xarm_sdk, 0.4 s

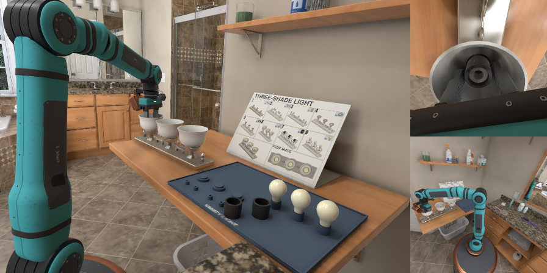R 362 533 898, 1 0 -100, -69 -72 0, 50. Base. Camera 299 -630 1156, 26 93 -26, 96 -26 5
arm.set_servo_cartesian([361.6, 533.1, 898.1, -179.8, -0.3, -43.7])
arm.set_gripper_position(385)
base.move(0.0, 0.0, 0.0)

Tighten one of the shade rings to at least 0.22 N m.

arm.set_servo_cartesian([361.9, 533.5, 898.1, -180.3, -0.1, 14.8])
